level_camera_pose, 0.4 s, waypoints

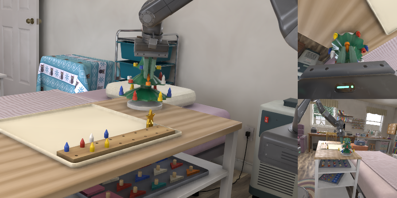R 13 228 1377, -3 97 25, -99 0 -11, 10. Base. Camera 1158, 1 22 97, 100 -6 0
R503557594497597525401500489010 B500500500

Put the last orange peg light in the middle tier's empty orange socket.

R503558594497597525401500489008
